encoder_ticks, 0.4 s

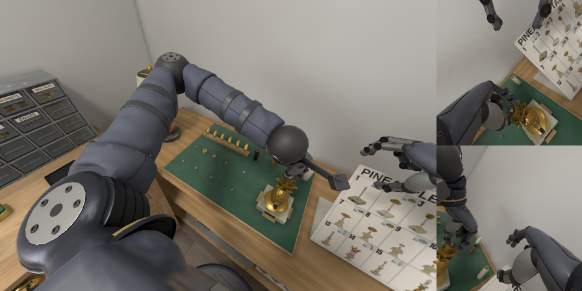R joints 64 57 -51 129 63 -49 27, 504 -96 327, 36 36 -86, 61 61 51, 59, tips 15 10 125, 24 83 125, 7 84 125, -10 40 66, -22 39 59. L joints 104 32 -104 127 58 -75 89, 458 44 209, 0 0 -100, -98 21 0, 3, tips 2 -34 124, 28 -60 125, 7 -44 70, -10 -42 62, -21 -41 56. Torso joints 658. Base. Camera 113 51 612, 55 44 -71, 63 -78 0
2780,2701,1471,3511,2766,1487,2357,59,15,10,125,24,83,125,7,84,125,-10,40,66,-22,39,59,3234,2417,870,3491,2711,1197,3062,3,2,-34,124,28,-60,125,7,-44,70,-10,-42,62,-21,-41,56,658,0,0,2048

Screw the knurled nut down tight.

2780,2701,1471,3511,2766,1487,2357,58,16,10,125,24,83,125,7,83,126,-10,40,66,-21,39,59,3234,2418,869,3491,2709,1198,3062,10,1,-28,123,29,-66,125,7,-44,70,-10,-42,62,-21,-41,55,658,0,0,2048
